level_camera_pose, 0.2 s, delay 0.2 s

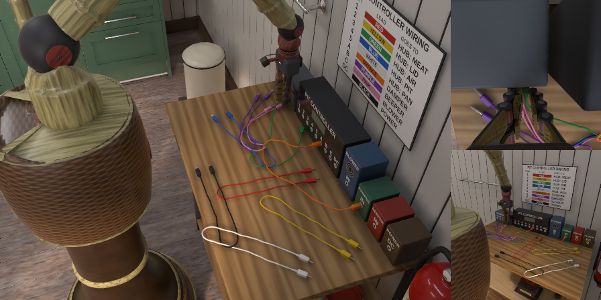R 179 1030 1272, -1 100 -1, 31 -1 -95, 12. Base. Camera 1088, -2 71 70, 100 3 0
R545757568499600499531499405012 B500500500

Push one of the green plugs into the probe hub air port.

R549757569500600500530500405000
